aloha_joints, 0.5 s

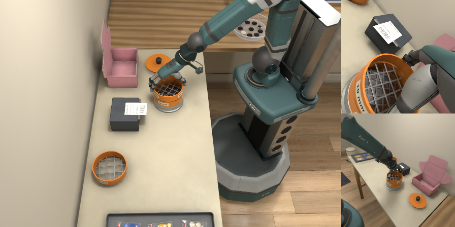R joints 13 -5 136 12 0, 469 -77 892, 0 0 -100, 98 -22 0, 96, tips 16 -22 117, 22 113 120, 5 111 123. Torso joints 478. Base. Camera 824 740 1904, -25 -54 -80, -92 40 1
[0.223, -0.085, 2.365, 0.214, 0.000, 1.00, 0.016, -0.022, 0.117, 0.022, 0.113, 0.120, 0.005, 0.111, 0.123, 0.478, 0.000, 0.000, 0.000]

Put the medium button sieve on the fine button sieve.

[0.221, -0.081, 2.373, 0.203, 0.002, 1.00, 0.014, -0.018, 0.118, 0.020, 0.098, 0.125, 0.005, 0.104, 0.124, 0.478, 0.000, 0.000, 0.000]
